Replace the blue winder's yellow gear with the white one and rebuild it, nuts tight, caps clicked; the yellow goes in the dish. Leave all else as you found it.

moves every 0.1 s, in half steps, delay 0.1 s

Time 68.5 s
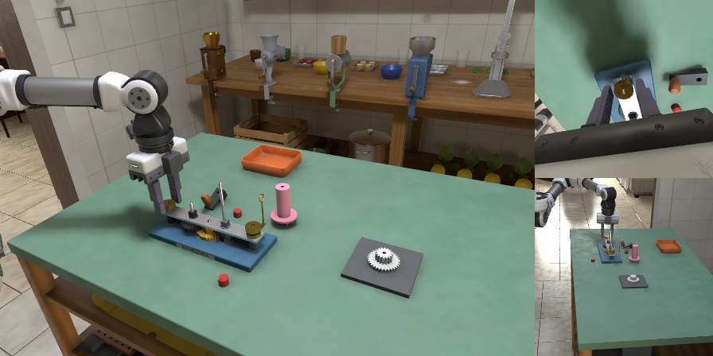C529 R446603410500600500556500583035e355541405

R500500500500594500500
R500500500500616500500e500550519
R500500500500622500500
R500500500500622500500
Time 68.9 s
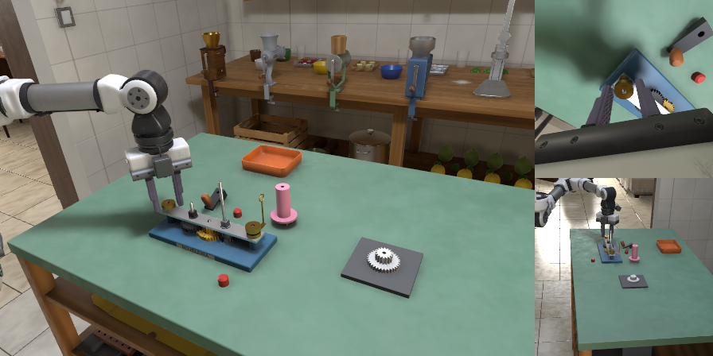C529 R446603410500600500598500521035e355550408

R500500500500622500500
R500500500501622502500e507546514
R500500500499622503500e505524509
R500502500498622501500e503504501
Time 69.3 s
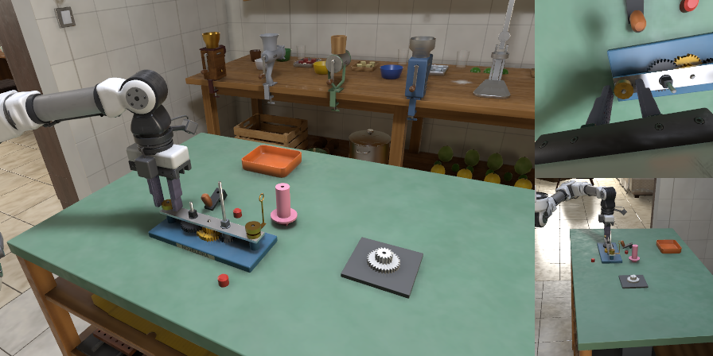C529 R446603410500600500578500437035e356558411

R500500500500622500500e497498499
R500500500500622500500e497492497
R500500500500622500500
R500500500498622501500e500500500
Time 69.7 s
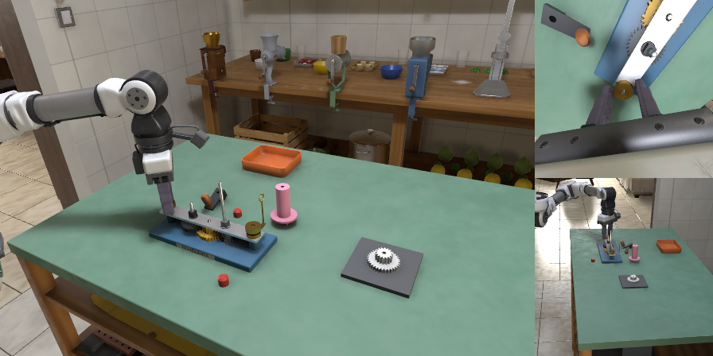C529 R446603410500600500500500400035e356558410

R500500500498622501500e498502501
R500500500500622500500e502496499
R500500500500622500500e499494498
R498500501501622502500
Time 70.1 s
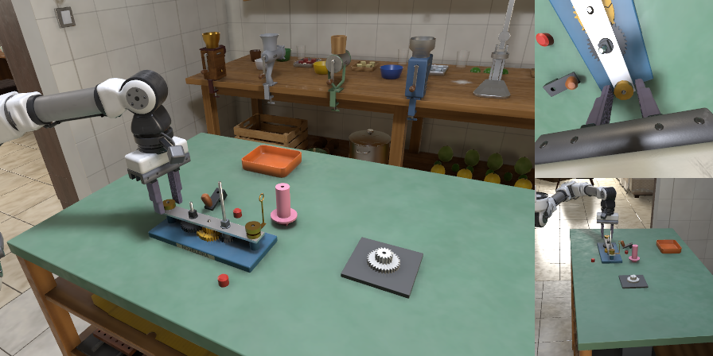C529 R446603410500600500422500437035e356557410

R500500500500622500500e500502500
R500500500498622501500e503502501
R500500500500622500500e499494498
R500500500500622500500e499494498
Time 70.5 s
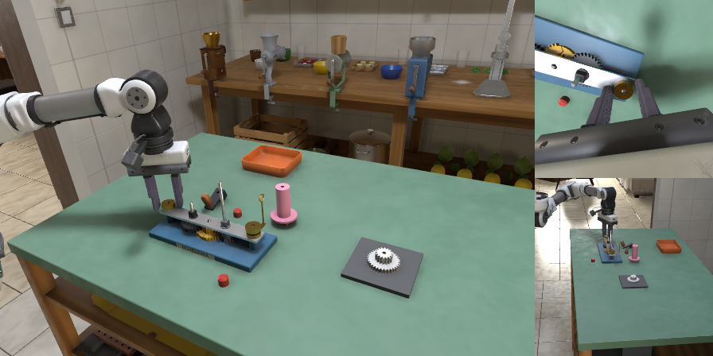C529 R446603410500600500402500521035e356558411

R500500500501622502500
R500500500501622502500e503500501
R500500500498614501500e500500500
R500500500498572501500
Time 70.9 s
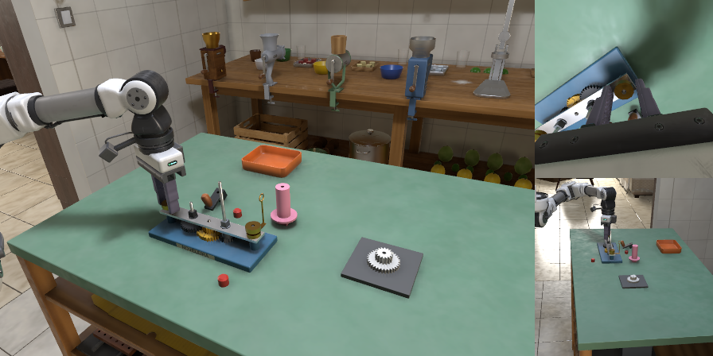C529 R446603410500600500453500588035e356558411

R500500500500528500500
hold
hold
R500500500500498500465
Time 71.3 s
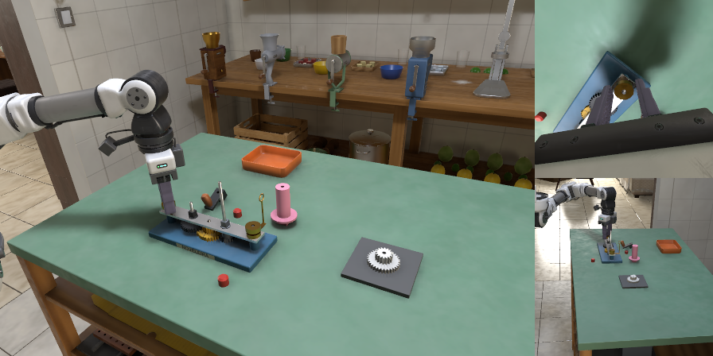C529 R446603410500600500465500594035e356559411

hold
hold
hold
hold
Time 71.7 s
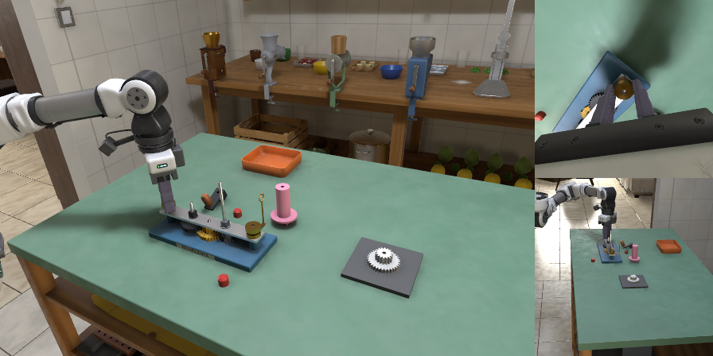C529 R446603410500600500464500593026e356559411

hold
R500500500500492500500
R500500500500452500500
R500500500500406500500
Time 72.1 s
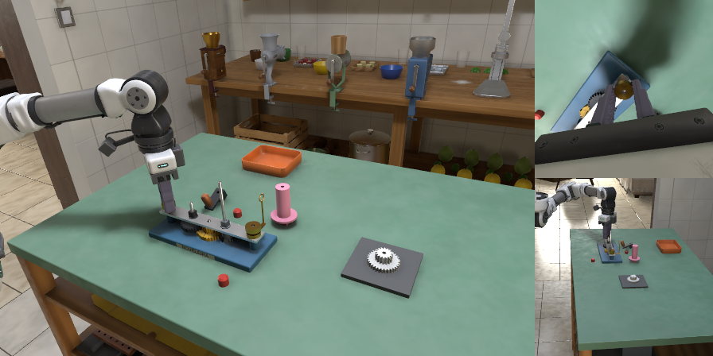C529 R446603410500600500451500587026e356557411

R500500500502382499500
R500500500502378499500e494450483
R500500500500378500500
R500500500500378500500
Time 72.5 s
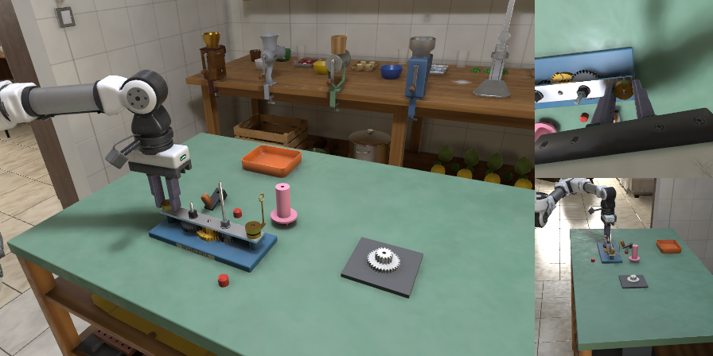C529 R446603410500600500402500519026e355548407

R500500500502378499500e498468488
R500500500502378499500e498486494
R500500500502378499500e499496498
R500500500501378497500e497500499
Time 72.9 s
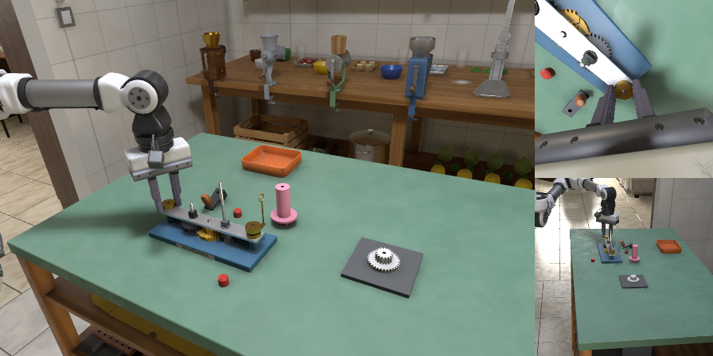C529 R446603410500600500423500436026e355543406

R500500500501378497500e497500499
R500500500502378499500e496500499
R500500500502378499500e497500499
R500500500502378499500e499498498
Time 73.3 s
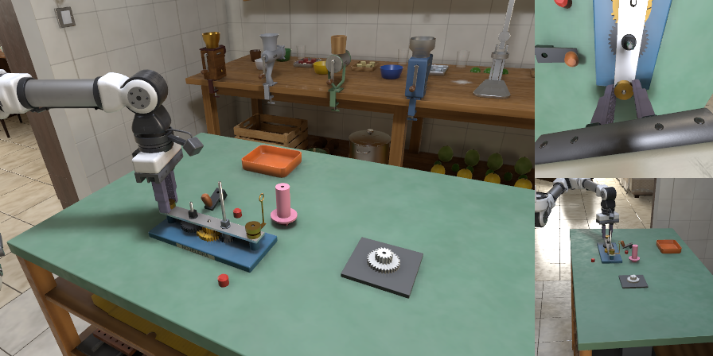C529 R446603410500600500502500400026e355543406

R499500498502378499500e499496498
R499500498500378500500e500498500
R499500498500378500500e500498500
R499500498500378500500e502498499
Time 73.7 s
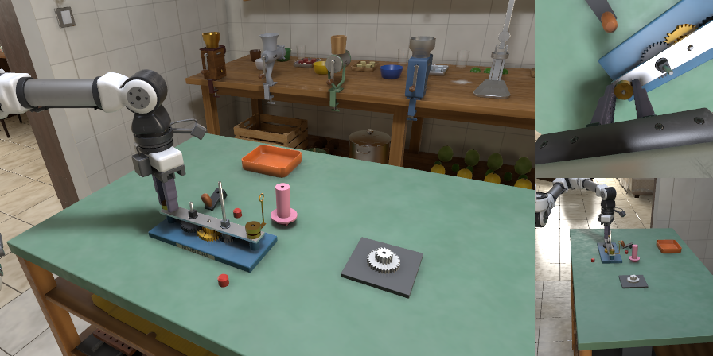C529 R446603410500600500579500438026e355543406

R499500498500378500500e502498499
R499500498500378500500e500498500
R499500498500378500500e501508504
R499500498500378500500e500502500
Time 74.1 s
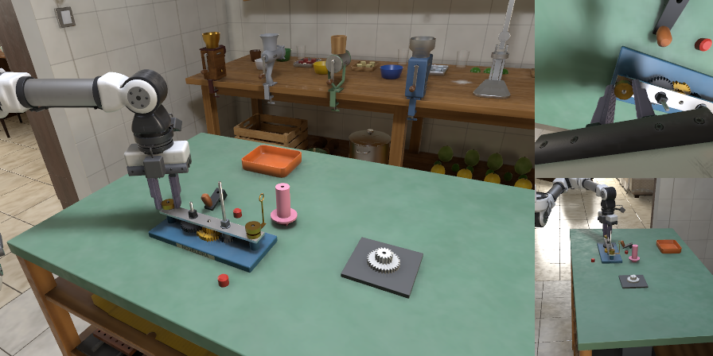C529 R446603410500600500597500523026e355543406

R499500498500378500500e501494497
R499500498502386499500e502498499
R499500498502428499500
R499500498500472500500
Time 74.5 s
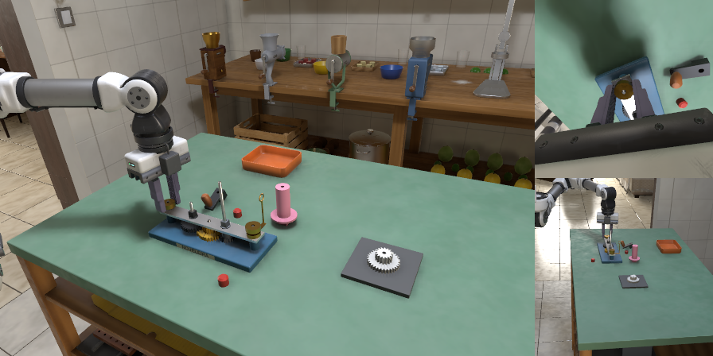C529 R446603410500600500556500583026e355543406

hold
hold
R499500498500502500510
R499500498500502500509
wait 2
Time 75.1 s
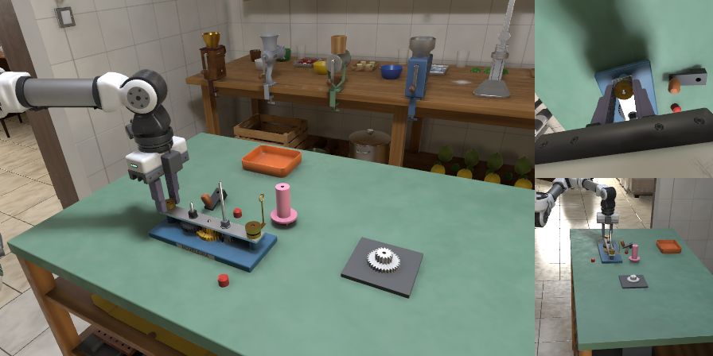C529 R446603410500600500554500584028e355542405

hold
hold
R503500501500508500500
R503500501500550500500
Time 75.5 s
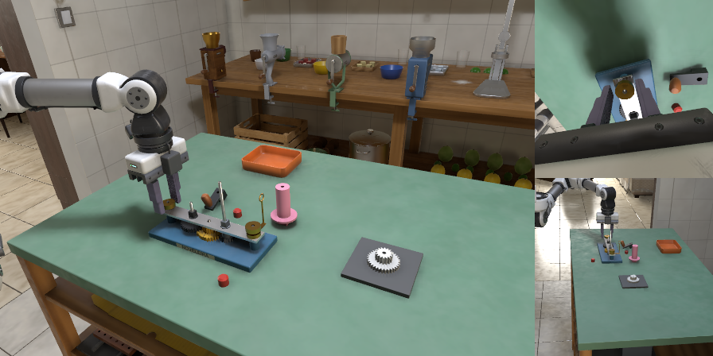C529 R446603410500600500555500584035e355543405

R500500500500594500500e501540515
R498500501498616501500
R500500500500622500500
R500500500500622500500e505546515
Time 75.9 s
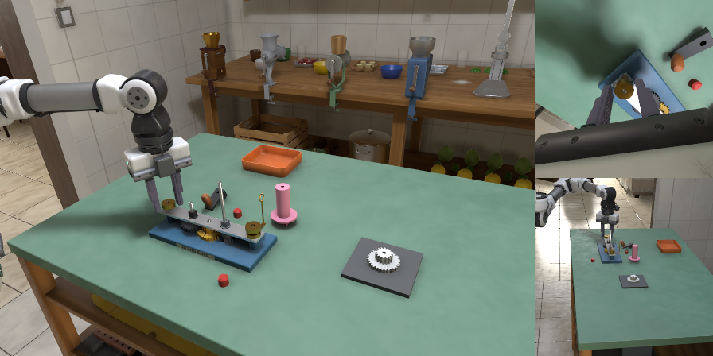C529 R446603410500600500595500532035e355551409

R500500500501622502500
R500500500501622502500e505526509
R500500500500622500500e503506501
R500500500498622501500e501506502
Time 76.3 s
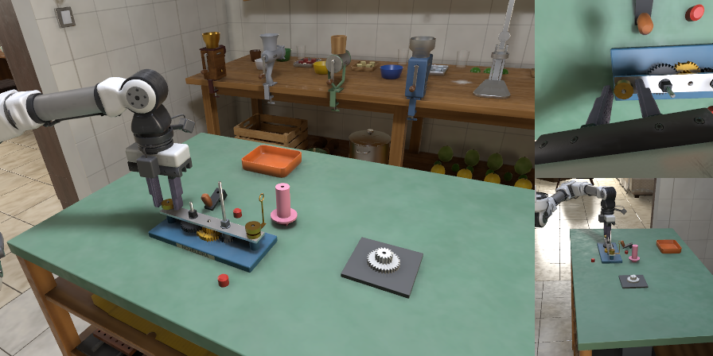C529 R446603410500600500584500446035e356557410

R500500500498622501500e499492498
R500502500500622500500
R500500500500622500500e500500500
R500500500498622501500e500498500
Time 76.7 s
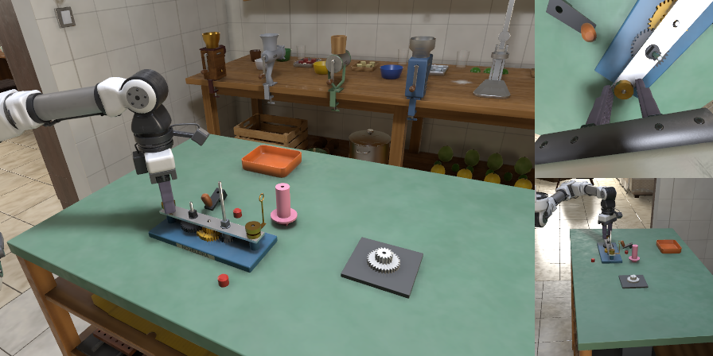C529 R446603410500600500511500401035e356558411

R500500500500622500500e497500499
R500500500500622500500e499496498
R500500500500622500500
R500500500501622502500e498500501
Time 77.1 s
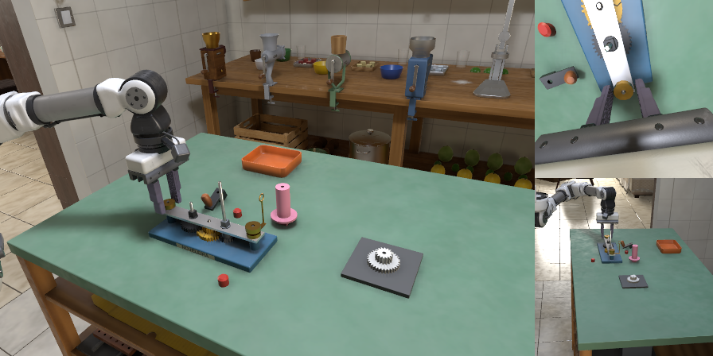C529 R446603410500600500430500429035e356558411

R500502500499622503500e498498501
R500500500499622503500e500494500
R500500500498622501500e497496499
R500500500500622500500
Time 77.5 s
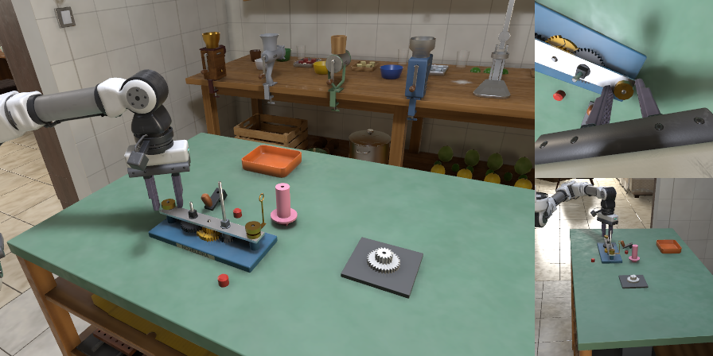C529 R446603410500600500401500510035e356557410

R500500500500622500500e500500500
R500500500500622500500e500502500
R500498500500614500500
R500500500498572501500
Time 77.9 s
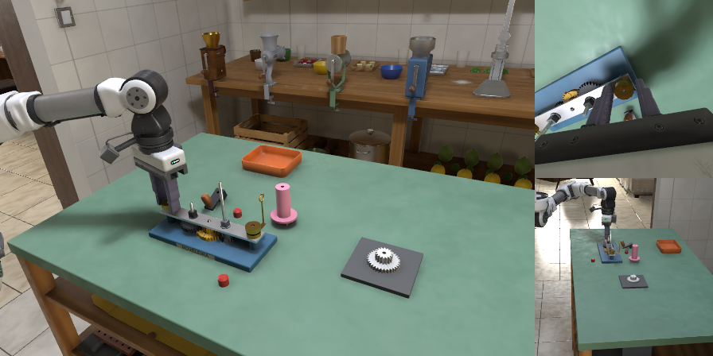C529 R446603410500600500445500583035e356559411

hold
R500500500500504500500
hold
hold
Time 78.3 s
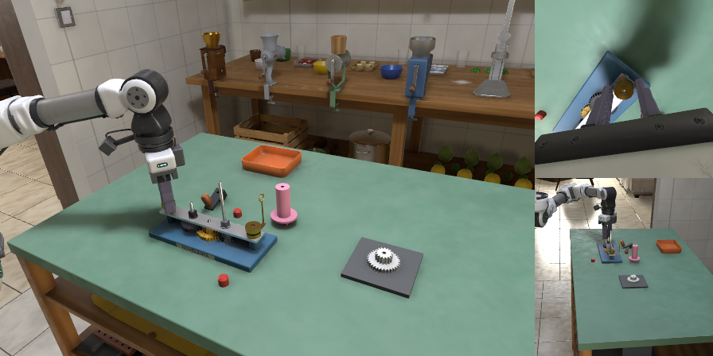C529 R446603410500600500464500593035e356561411

R500500500500500500465
hold
hold
hold
hold
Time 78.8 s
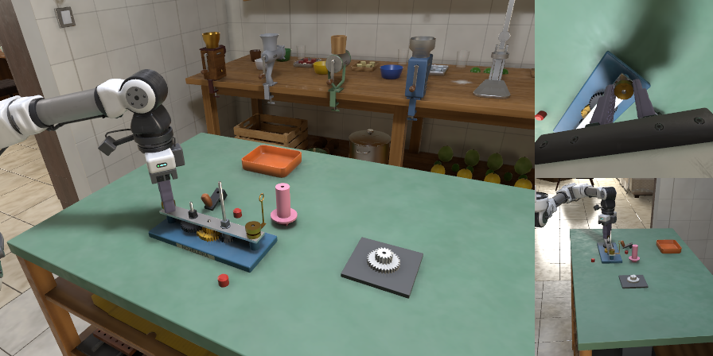C529 R446603410500600500464500593027e356561411

hold
R500500500500492500500
R500500500500452500500
R500500500500410500500
R500500500500390500500
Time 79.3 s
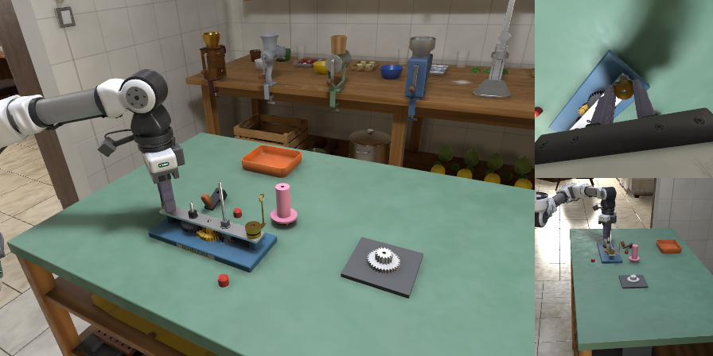C529 R446603410500600500444500583027e356558411

R500500500502386499500e495452485
R500500500502384499500
R500500500500384500500
R500500500500384500500
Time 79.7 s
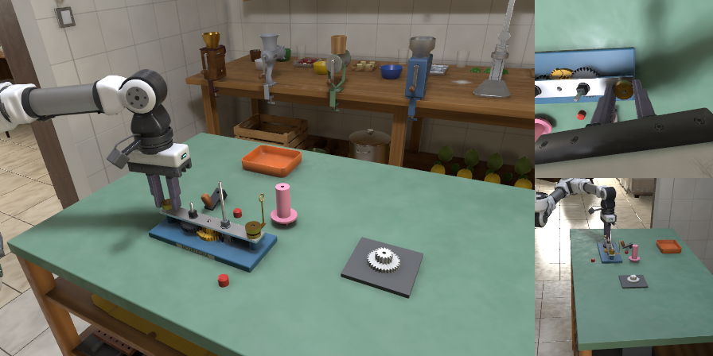C529 R446603410500600500401500514027e355548408

R500500500500384500500
R500500500500384500500e500482494
R500500500502384499500e501490496
R500500500502384499500e501506502
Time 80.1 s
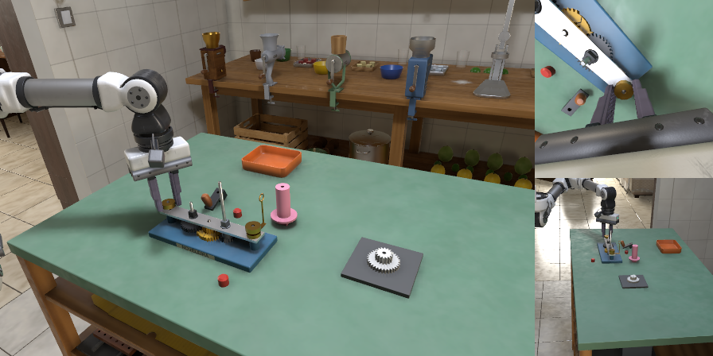C529 R446603410500600500424500435027e355543406

R500500500502384499500e499496498
R500500500502384499500e499506503
R500500500502384499500e499496498
R500500500502384499500e499506503
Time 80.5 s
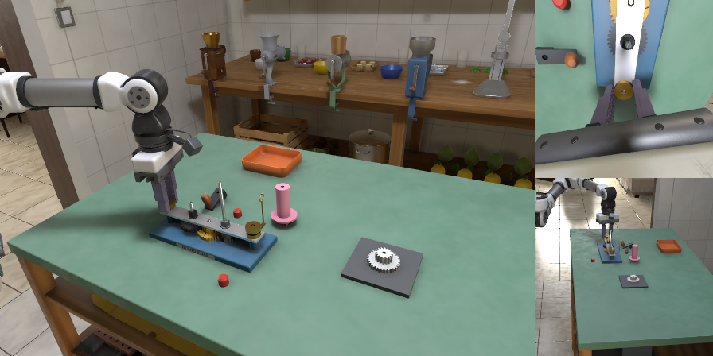C529 R446603410500600500498500400027e355543406

R500500500502384499500e499496498
R500500500502384499500e499506503
R499500498502384499500e501494497
R499500498502384499500e500500500
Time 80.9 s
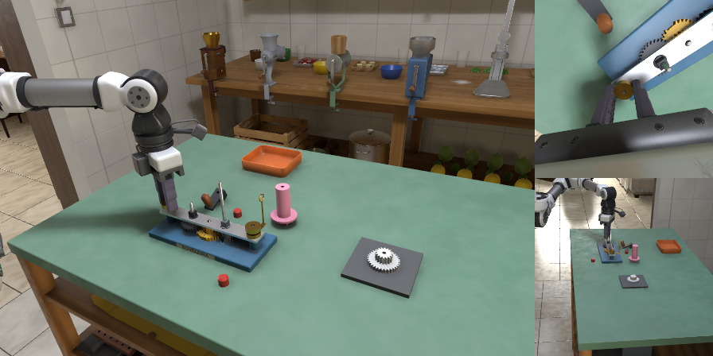C529 R446603410500600500574500432027e355543406

R499500498500384500500e501494497
R500498500500384500500e501504502
R500496500500392500500e503500501
R500496500500432500500
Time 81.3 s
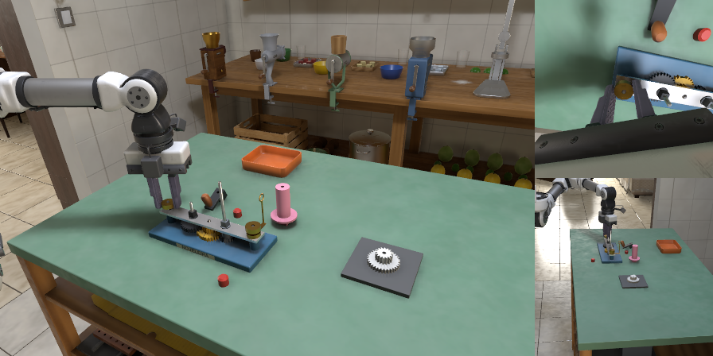C529 R446602410500600500599500510027e355543406

R500498500500474500500
R500500500
hold
R500496500
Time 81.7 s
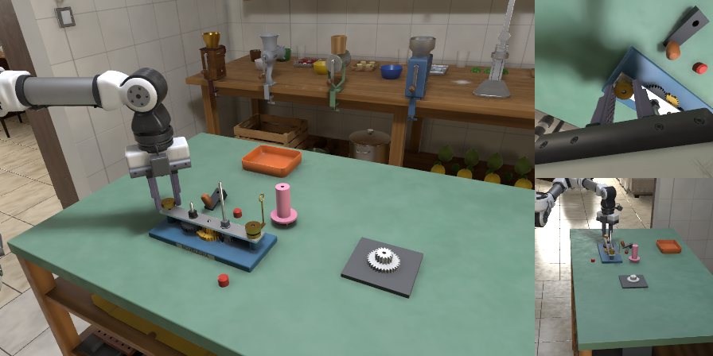C529 R446602410500600500595500530027e355542405

R498472501500502500500
R493450504500510500500
R473458514500542500500
R450488528498578501500e459550493
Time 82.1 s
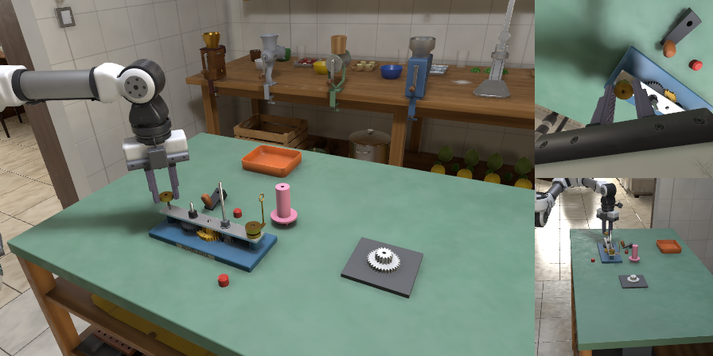C529 R445595411500600500597500524027e353541404

R438530534498596501500e447580493
R438560534500596500500
R448578528501582502500
R461578522501564502500
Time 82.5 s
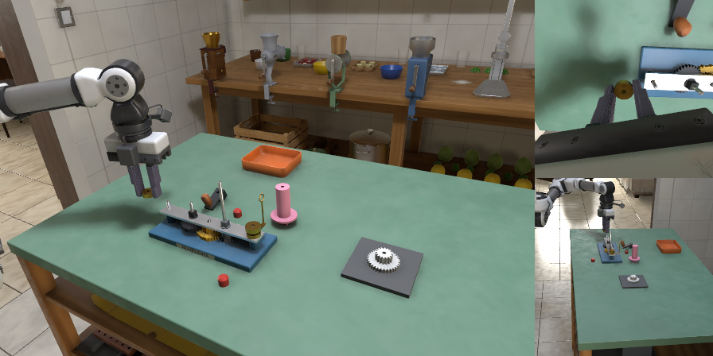C529 R433603418501600500591499459027e343558401

R479562512500536500500
R491540503500514500500
R500520500
hold
